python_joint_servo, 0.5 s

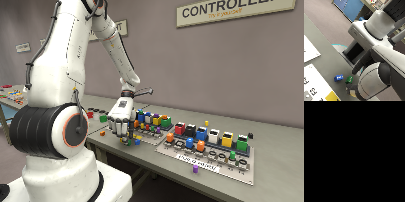R joints -18 22 115 -28 96 152, 394 87 788, 0 0 -100, -96 -29 0, 19, tips 21 38 177, 22 95 178, 9 62 105, -14 57 94, -30 56 85. Torso joints 421. Base. Camera -85 -353 1150, 82 51 -28, 52 -85 -4
arm.servo_j([-0.312, 0.389, 2.007, -0.496, 1.668, 2.651])
arm.gripper.move(0.019)
arm.move_thumb(0.021, 0.038, 0.177)
arm.move_index(0.022, 0.095, 0.178)
arm.move_middle(0.009, 0.062, 0.105)
arm.move_ring(-0.014, 0.057, 0.094)
arm.move_little(-0.030, 0.056, 0.085)
torso.move(0.421)
base.move(0.000, 0.000, 0.000)

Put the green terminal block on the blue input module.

arm.servo_j([-0.310, 0.416, 2.011, -0.480, 1.627, 2.667])
arm.gripper.move(0.007)
arm.move_thumb(0.021, 0.045, 0.177)
arm.move_index(0.023, 0.083, 0.178)
arm.move_middle(0.009, 0.062, 0.106)
arm.move_ring(-0.014, 0.057, 0.093)
